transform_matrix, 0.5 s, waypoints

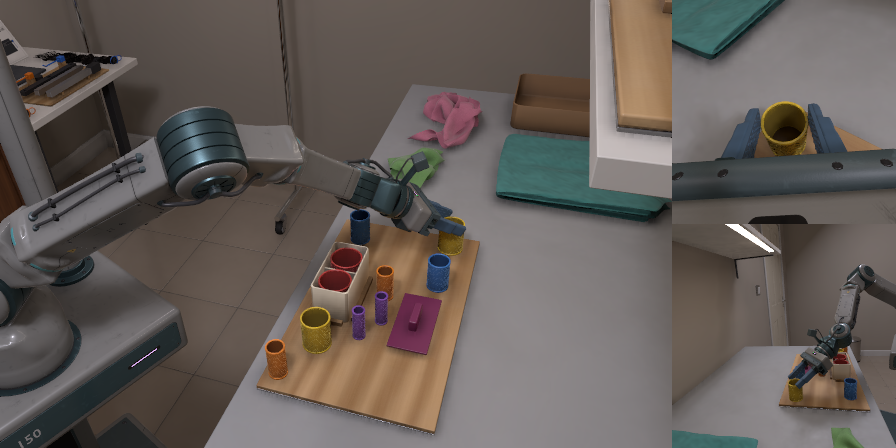R 412 680 77, 46 70 -54, 84 -54 1, 48. Camera 877 -156 761, -55 60 -59, 76 65 -4
matrix: 0.290 0.840 0.458 0.412 0.458 -0.542 0.704 0.680 0.840 0.005 -0.542 0.077; gripper: 0.048

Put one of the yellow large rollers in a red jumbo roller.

matrix: 0.316 0.807 0.498 0.395 0.440 -0.590 0.677 0.638 0.841 0.005 -0.541 0.130; gripper: 0.042
